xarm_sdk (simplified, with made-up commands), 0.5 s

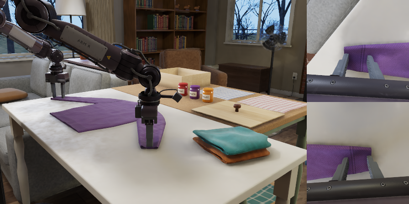R 471 -320 19, 0 -1 -100, -30 -95 1, 40. L 185 403 19, 0 0 -100, 87 -49 0, 40. Base. Camera 230 -1126 367, 29 92 -26, 95 -30 0
right.set_servo_cartesian([470.9, -320.1, 18.6, 179.6, -0.1, -17.7])
right.set_gripper_position(313)
left.set_servo_cartesian([184.5, 402.5, 19.0, -180.0, 0.1, 60.6])
left.set_gripper_position(313)
base.move(0.0, 0.0, 0.0)

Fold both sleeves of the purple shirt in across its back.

right.set_servo_cartesian([471.6, -319.7, 14.3, 179.6, -0.1, -17.7])
left.set_servo_cartesian([184.6, 402.8, 17.0, -180.0, 0.1, 60.6])
base.move(0.1, 0.0, 0.0)
